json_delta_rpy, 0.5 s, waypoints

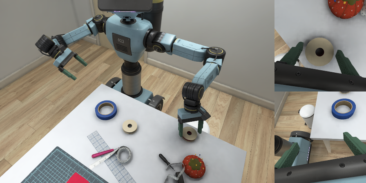R 443 -42 893, -20 72 -66, 97 26 -1, 110. L 420 601 791, 29 26 -92, 67 -74 0, 82. Camera 906 607 1506, -59 -36 -73, -52 85 0

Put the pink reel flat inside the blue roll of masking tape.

{"right": {"position": {"x": -0.1, "y": -0.1, "z": 0.1}}, "left": {"position": {"x": 0.3, "y": -0.7, "z": -2.5}, "grip": 0.70}}
